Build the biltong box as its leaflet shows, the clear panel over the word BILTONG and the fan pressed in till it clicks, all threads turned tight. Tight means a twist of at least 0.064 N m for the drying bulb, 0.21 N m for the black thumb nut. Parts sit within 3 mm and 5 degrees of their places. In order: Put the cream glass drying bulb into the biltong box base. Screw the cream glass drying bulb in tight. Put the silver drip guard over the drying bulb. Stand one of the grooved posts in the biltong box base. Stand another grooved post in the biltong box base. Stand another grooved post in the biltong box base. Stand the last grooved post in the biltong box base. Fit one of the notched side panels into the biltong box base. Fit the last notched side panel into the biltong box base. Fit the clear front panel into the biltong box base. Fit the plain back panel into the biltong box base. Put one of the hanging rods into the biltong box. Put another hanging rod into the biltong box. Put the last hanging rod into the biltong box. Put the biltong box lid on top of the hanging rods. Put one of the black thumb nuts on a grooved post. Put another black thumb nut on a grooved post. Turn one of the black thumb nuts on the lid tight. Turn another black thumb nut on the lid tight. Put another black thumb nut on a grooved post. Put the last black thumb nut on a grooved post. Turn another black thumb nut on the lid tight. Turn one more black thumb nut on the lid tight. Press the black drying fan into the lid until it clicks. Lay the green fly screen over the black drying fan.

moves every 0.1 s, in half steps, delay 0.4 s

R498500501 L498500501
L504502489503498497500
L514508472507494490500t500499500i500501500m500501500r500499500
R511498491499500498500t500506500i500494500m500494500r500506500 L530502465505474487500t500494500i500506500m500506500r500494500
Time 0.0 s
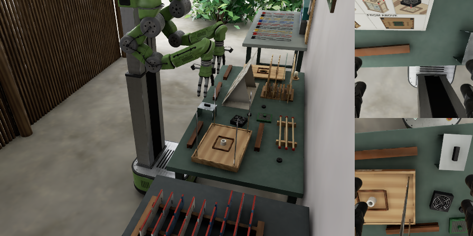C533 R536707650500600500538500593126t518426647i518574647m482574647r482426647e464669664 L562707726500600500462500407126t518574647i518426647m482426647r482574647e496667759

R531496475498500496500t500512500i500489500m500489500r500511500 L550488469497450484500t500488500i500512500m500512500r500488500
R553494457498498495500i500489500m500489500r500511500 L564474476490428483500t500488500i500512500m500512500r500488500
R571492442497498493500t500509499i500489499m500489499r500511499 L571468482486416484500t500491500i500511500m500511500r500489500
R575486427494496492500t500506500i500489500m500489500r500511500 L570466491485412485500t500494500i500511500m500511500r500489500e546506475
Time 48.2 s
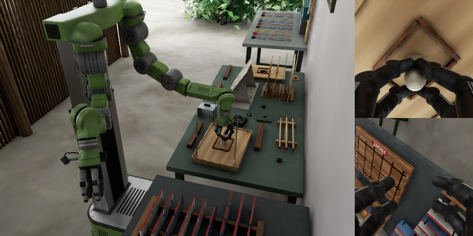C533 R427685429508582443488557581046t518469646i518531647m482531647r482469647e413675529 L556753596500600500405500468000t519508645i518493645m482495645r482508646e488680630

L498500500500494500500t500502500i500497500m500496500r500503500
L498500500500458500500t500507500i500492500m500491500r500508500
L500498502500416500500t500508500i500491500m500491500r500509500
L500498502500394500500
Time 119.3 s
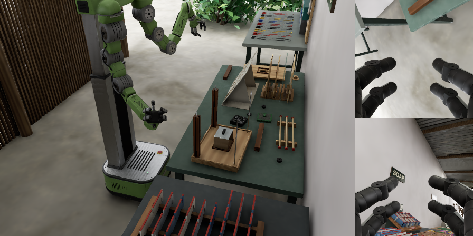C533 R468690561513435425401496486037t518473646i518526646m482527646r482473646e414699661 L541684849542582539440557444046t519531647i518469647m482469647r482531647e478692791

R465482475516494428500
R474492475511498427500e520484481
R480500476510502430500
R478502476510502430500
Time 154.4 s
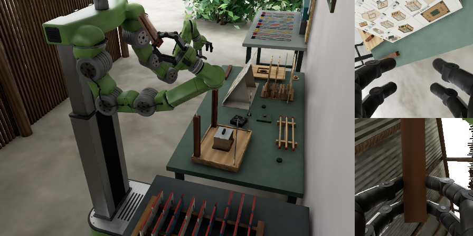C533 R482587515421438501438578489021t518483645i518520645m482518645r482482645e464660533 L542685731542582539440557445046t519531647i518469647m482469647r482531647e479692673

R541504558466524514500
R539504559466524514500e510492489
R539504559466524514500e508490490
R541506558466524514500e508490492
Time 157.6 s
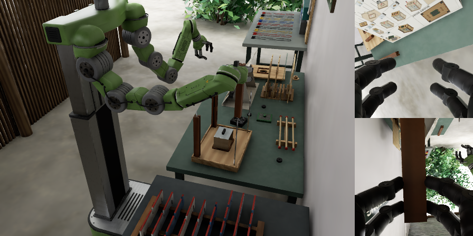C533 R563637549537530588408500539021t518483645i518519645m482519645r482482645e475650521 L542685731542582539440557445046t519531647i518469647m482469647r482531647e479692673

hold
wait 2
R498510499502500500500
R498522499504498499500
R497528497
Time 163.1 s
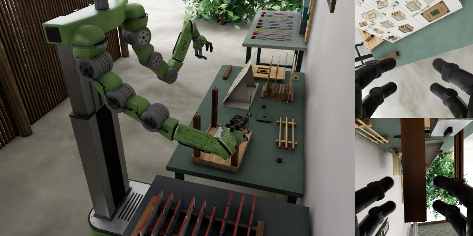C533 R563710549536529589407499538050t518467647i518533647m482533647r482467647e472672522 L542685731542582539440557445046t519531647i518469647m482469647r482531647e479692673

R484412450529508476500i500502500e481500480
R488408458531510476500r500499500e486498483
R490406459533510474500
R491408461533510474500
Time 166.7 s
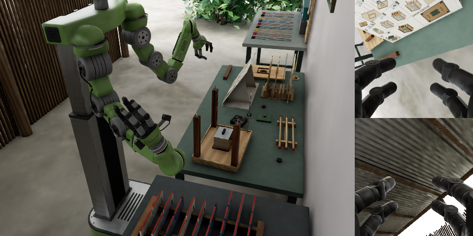C533 R458615446447415498450530581046t518469647i518531647m482531647r482469647e444672508 L542684731542582539440557445046t519531647i518469647m482469647r482531647e479692673

hold
R463512484506498484500
R426526466513496470500
R408534458516496463500
R406536459518496463500
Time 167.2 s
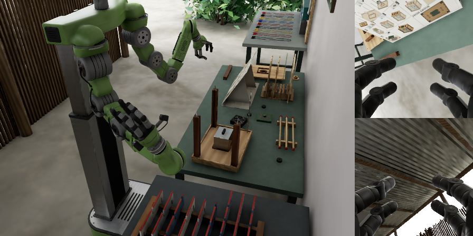C533 R457616445445416496450529581046t518469647i518531647m482531647r482469647e443672508 L542684731542582539440557445046t519531647i518469647m482469647r482531647e479692673

R408534458518494463500
R410538458518494463500
R419540462515494461500
R428546466515492461500
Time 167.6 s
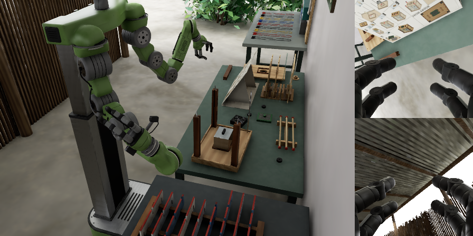C533 R445620440433427490453531582046t518469647i518531647m482531647r482469647e441672508 L542684731542582539440557445046t519531647i518469647m482469647r482531647e479692673

R440552471513490462500
R449558475513490460500e489492507
R454562478513490460500e489490507 Le500500498
R456562478511490460500
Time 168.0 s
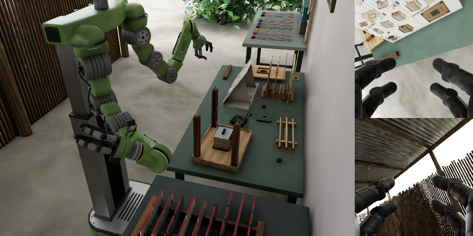C533 R427628432417448480458533585046t518469647i518531647m482531647r482469647e437671508 L542684731542582539440557445046t519531647i518469647m482469647r482531647e479692673

R454562478511490460500
R454558478511492460500
R456558478511490460500
R460558479511490460500
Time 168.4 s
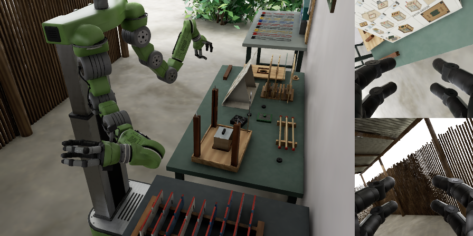C533 R416641426408474471462537585046t518469647i518531647m482531647r482469647e435670510 L542684731542582539440557445046t519531647i518469647m482469647r482531647e479692673

R473554482511488462500
R486550485510488463500
R500548490507488461500
R506546492507488459500
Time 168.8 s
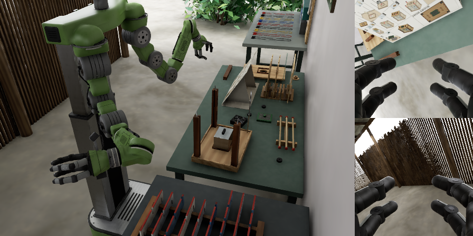C533 R407654421407501464467540586046t518469647i518531647m482531647r482469647e431670510 L542684731542582539440557445046t519531647i518469647m482469647r482531647e479692673

R510546491507486459500
R508544492505486462500
R508544492505486462500
R508544492507486461500
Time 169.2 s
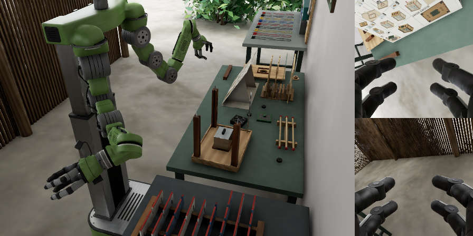C533 R404666417414528458472543586046t518469647i518531647m482531647r482469647e428671511 L542684731542582539440557445046t519531647i518469647m482469647r482531647e479692673

R512540491507486461500
R517536494505486462500
R527522500503484462500
R534508504501482463500
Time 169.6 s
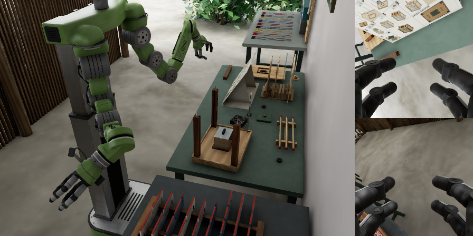C533 R407676416429551452476547585046t518469647i518531647m482531647r482469647e425672513 L542684731542582539440557445046t519531647i518469647m482469647r482531647e479692673

R541500507501482463500
R543500508501482463500
R543498508501482463500
R543500508501482463500
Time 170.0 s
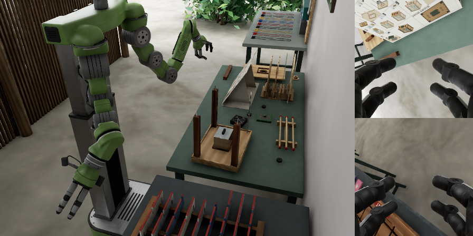C533 R411684414448568448479549585046t518469647i518531647m482531647r482469647e422673514 L542684731542582539440557445046t519531647i518469647m482469647r482531647e479692673

R541500507501484463500
R538500505502484465500
R530500505501486471500
R523500503501490479500
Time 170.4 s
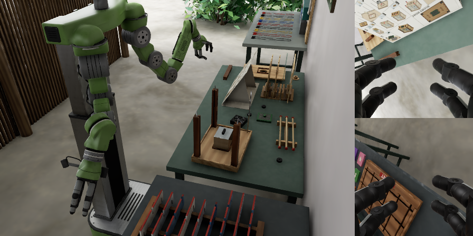C533 R422684416477579443482554582046t518469647i518531647m482531647r482469647e420673516 L542684731542582539440557445046t519531647i518469647m482469647r482531647e479692673

R511500502502494489500
hold
hold
hold
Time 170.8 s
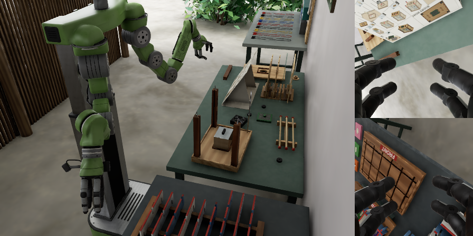C533 R431684417503582443487557581046t518469647i518531647m482531647r482469647e418675516 L542684731542582539440557445046t519531647i518469647m482469647r482531647e479692673

hold
hold
R499500502
hold
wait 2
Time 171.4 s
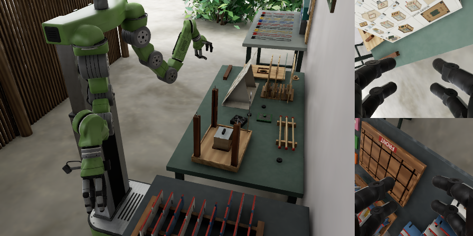C533 R433684417508582443487557581046t518469647i518531647m482531647r482469647e417675516 L542684731542582539440557445046t519531647i518469647m482469647r482531647e479692673

B498503500
B492511500
B483524500
B474536499
R494488516498500499500 B467545499
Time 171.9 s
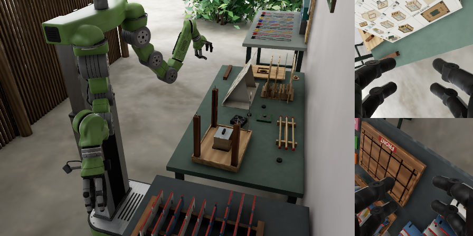C533 R433684417508582443487557581046t518469647i518531647m482531647r482469647e417675516 L542684731542582539440557445046t519531647i518469647m482469647r482531647e479692673

B464549500
B464550500
B467545500
B472537499
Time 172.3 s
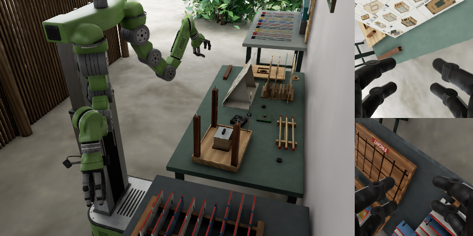C533 R429685428508582444487557581046t518469647i518531647m482531647r482469647e414675526 L539684742542582539439558445046t519531647i518469647m482469647r482531647e476692683

B481526500
B491514500
B498507500
B501508500
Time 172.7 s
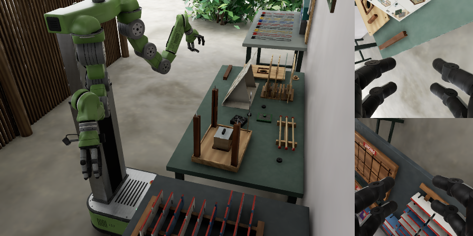C533 R421683454508582443488558581046t518469647i518531647m482531647r482469647e407675550 L531685768542582538440557444046t519531647i518469647m482469647r482531647e470692707

B502516500
B503525500
B504534500
B504542500
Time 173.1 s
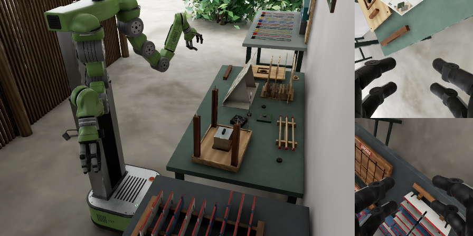C533 R419684460508582443488557581046t518469647i518531647m482531647r482469647e405675558 L530684773542582539440557445046t519531647i518469647m482469647r482531647e467692715

B505548500
B506553500
B506558500
B506562500
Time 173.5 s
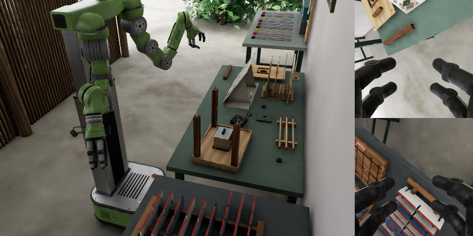C533 R425685469508582443488557581046t518469647i518531647m482531647r482469647e409675567 L535684782542582539440557445046t519531647i518469647m482469647r482531647e471692724

B507565500
B508566501
B508567501
B507567500
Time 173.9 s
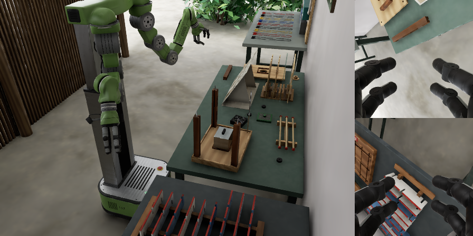C533 R435685489508582443487557581046t518469647i518531647m482531647r482469647e418675586 L545684803542582539439557445046t519531647i518469647m482469647r482531647e481692743

B507565500
B507561500
B507559500
B506555500
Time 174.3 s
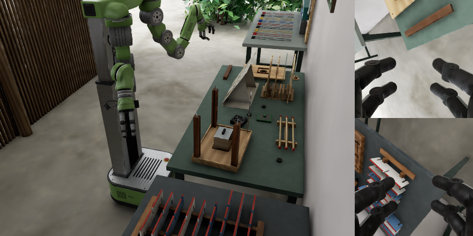C533 R447684515508582443487557581046t518469647i518531647m482531647r482469647e430675611 L557684829542582539440557445046t519531647i518469647m482469647r482531647e492692768

B505548500
B504541500
B504534500
B503527500
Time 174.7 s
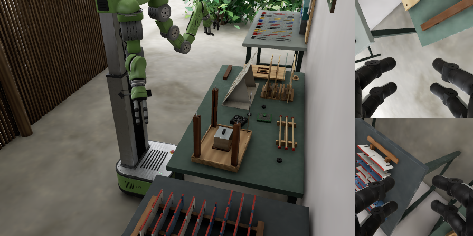C533 R458684538508582443487557581046t518469647i518531647m482531647r482469647e441675634 L568684851542582539439557445046t519531647i518469647m482469647r482531647e504692791

B502519500
B501510500
B503506500
B509510500
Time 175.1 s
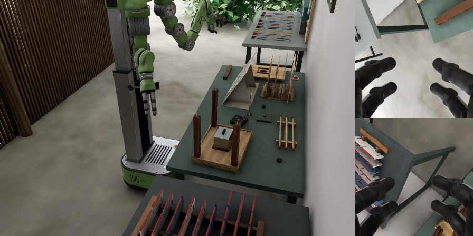C533 R465684552508582443487558581046t518469647i518531647m482531647r482469647e449675650 L574685866542582539439557444046t519531647i518469647m482469647r482531647e511692807

B519520500
B529531500
B537539501
B542545501
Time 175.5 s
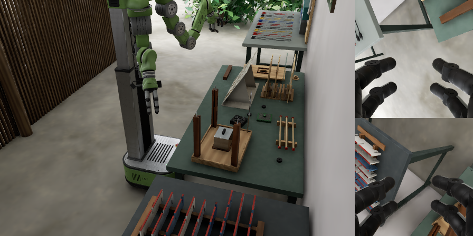C533 R467684556508582443488557581046t518469647i518531647m482531647r482469647e452675655 L577684870542582539440557445046t519531647i518469647m482469647r482531647e514692812

B544546500
B543545500
B538539500
B531532500
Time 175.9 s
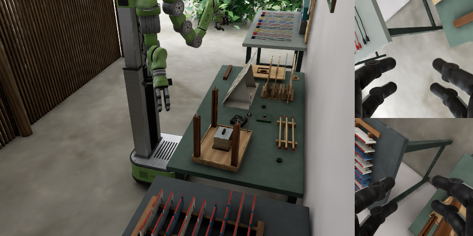C533 R483684564509582443487557581046t518469647i518531647m482531647r482469647e465675662 L592684878542582539440557445046t519531647i518469647m482469647r482531647e527692819

B521522500
B511512500
hold
hold
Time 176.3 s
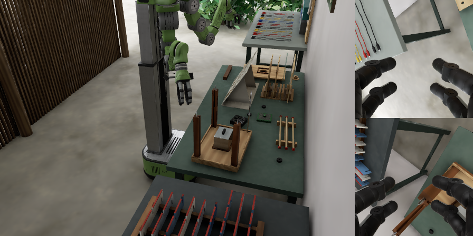C533 R506684576508582443487557581046t518469647i518531647m482531647r482469647e488675674 L616685890542582539439557444046t519531647i518469647m482469647r482531647e550692831

hold
hold
hold
hold
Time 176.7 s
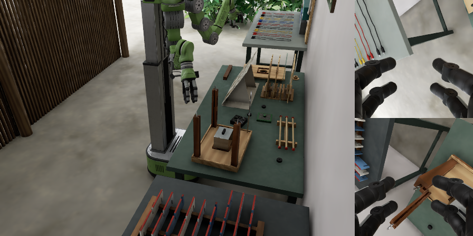C533 R511684579508582443487557581046t518469647i518531647m482531647r482469647e495675677 L620685893542582539440557444046t519531647i518469647m482469647r482531647e557692835

hold
hold
hold
hold
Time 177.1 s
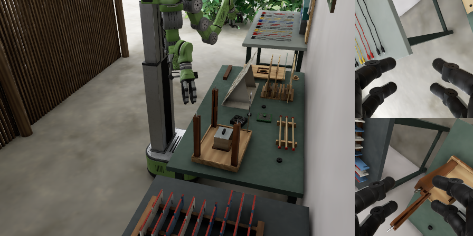C533 R510684578508582443487557581046t518469647i518531647m482531647r482469647e495675677 L620684892542582539440557445046t519531647i518469647m482469647r482531647e557692834

L494518491498508507500
L492542483494518516500
L486566477490528525500
L481580472489536529500
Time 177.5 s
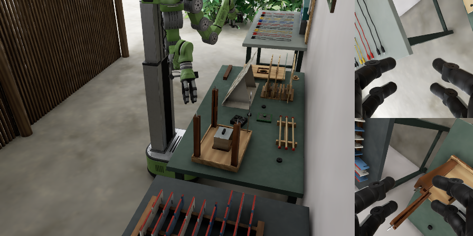C533 R510684578508582443487557581046t518469647i518531647m482531647r482469647e495675677 L620684892542582539440557445046t519531647i518469647m482469647r482531647e557692835

L477590466487540532500
L477592466485542530500
L479594464480544529500
L481594465480544527500
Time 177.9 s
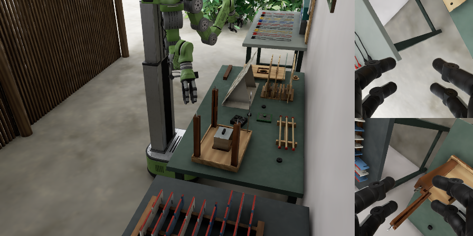C533 R511684578508582443487557581046t518469647i518531647m482531647r482469647e495675677 L618694888536589529425546452046t519531647i518469647m482469647r482531647e556693833

L481594465479544526500
L479594466477546522500
L479596464474546521500
L479594466474546519500
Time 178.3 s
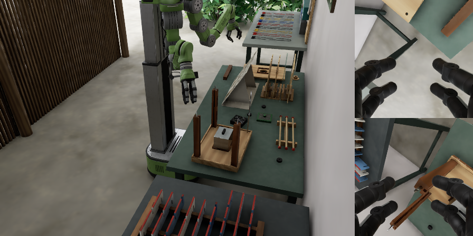C533 R510684578508582443487557581046t518469647i518531647m482531647r482469647e495675677 L613714880522597510406523474046t519531647i518469647m482469647r482531647e553695831

L479590466475544514500
L480584468474540512500
L484568475480532509500
L489548482485522506500
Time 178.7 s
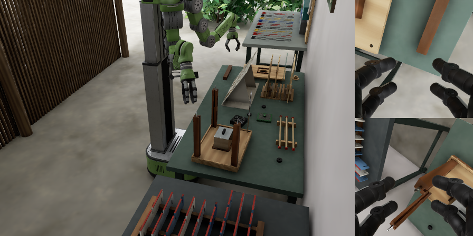C533 R511684578508582443487557581046t518469647i518531647m482531647r482469647e495675677 L609734873505599489400506504046t519531647i518469647m482469647r482531647e552696830

L493524489492512502500
L497506497
hold
hold
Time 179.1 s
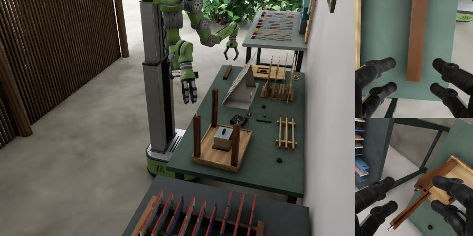C533 R511684578508582443487557581046t518469647i518531647m482531647r482469647e495675677 L606750866491596473404500529046t519531647i518469647m482469647r482531647e554695831

L498518500
L498540500
L498554500
L498554500
L498548500
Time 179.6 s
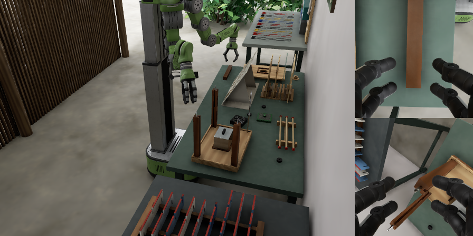C533 R511684578508582443487557581046t518469647i518531647m482531647r482469647e495675677 L605752865490595471405500533046t519531647i518469647m482469647r482531647e555695832

L496538499
L498520500
hold
L498500500
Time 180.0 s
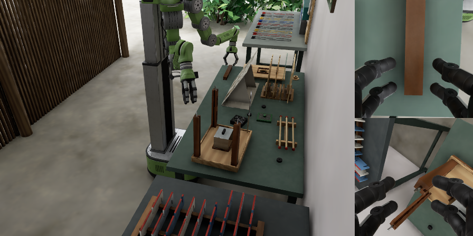C533 R511684578508582443487557581046t518469647i518531647m482531647r482469647e495675677 L605762865489595470405500533046t519531647i518469647m482469647r482531647e555694832

hold
Lt500496500i500503500m500503500r500497500
Lt500494500i500505500m500505500r500495500
Li500505500m500505500r500495500
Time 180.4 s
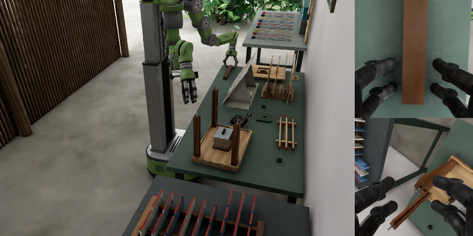C533 R511684578508582443487557581046t518469647i518531647m482531647r482469647e495675677 L605767865490595471405500532046t519531647i518469647m482469647r482531647e555694833

Lt500494500i500505500m500505500r500495500
Lt500494500i500505500m500505500r500495500
Lt500494500i500505500m500505500r500495500
Lt500494500i500505500m500505500r500495500
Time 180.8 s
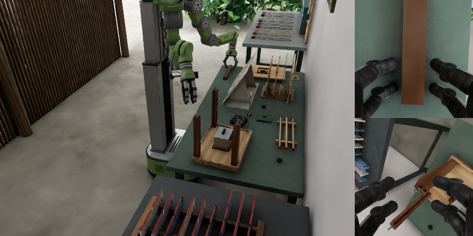C533 R511684578508582443487557581046t518469647i518531647m482531647r482469647e495675677 L605767865490595471405500532041t519528647i518471647m482471647r482529647e555694832

Lt500494500i500505500m500505500r500495500
Lt500499499i500501500m500501500r500495500
Lr500495500
Lt500491497i500510497m500510497r500491497
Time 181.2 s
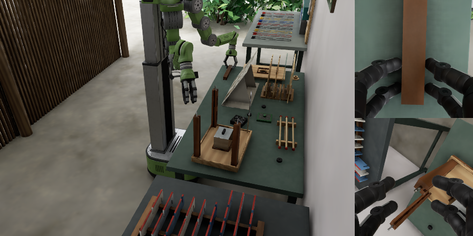C533 R511684578508582443487557581046t518469647i518531647m482531647r482469647e495675677 L605767865490595471405500532027t519520647i518478647m482477647r482522647e555694832

Lt500478491i500529488m500529488r500474488
Lt500468483i500543475m500543475r500460475
Lt500466481i500547471m500546471r500457472
L498496500
L498478500i500546470r500458473
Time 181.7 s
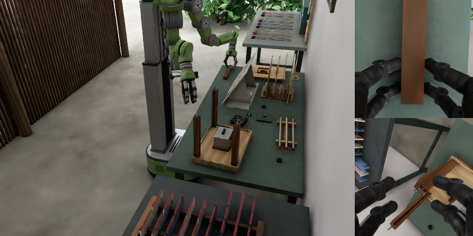C533 R511684578508582443487557581046t518469647i518531647m482531647r482469647e495675677 L605767865490595471405500532025t519519647i518478647m482478647r482519647e555694832

L500458500m500543474
L500442500
L498436499
L498438500
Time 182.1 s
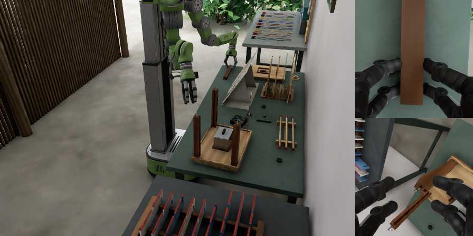C533 R511684578508582443487557581046t518469647i518531647m482531647r482469647e495675677 L605767865490595471405500533021t519516646i518479647m482481645r482517646e555694832

L498446500
L500466502
hold
hold
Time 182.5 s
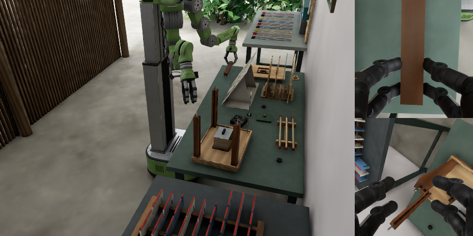C533 R511684578508582443487557581046t518469647i518531647m482531647r482469647e495675677 L605757865491595471405500532021t519516646i518479647m482481646r482517646e554695831

hold
L498498499498500500500
B500493500
B500480500
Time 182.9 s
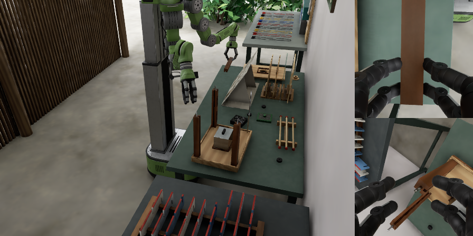C533 R511684578508582443487557581046t518469647i518531647m482531647r482469647e495675677 L605750865490595471405500532021t519516646i518479647m482481646r482517646e554695832

B500466500
B500454500
B500445500
B500440500
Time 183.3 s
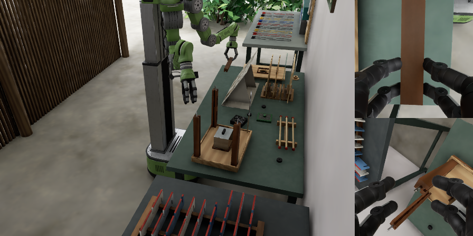C533 R510684578508582443487557581046t518469647i518531647m482531647r482469647e495675677 L605750865490595470405500532021t519516646i518479647m482481646r482517646e554695831

B501439500
B501443500
B500450500
Lt499468483i500547469 B500461500
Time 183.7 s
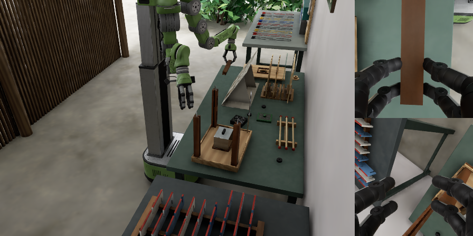C533 R505684562508582443487557581046t518469647i518531647m482531647r482469647e489675660 L599750849490595471405500532021t519516646i518479647m482481646r482517646e548695814

B500473500
B500488500
hold
hold
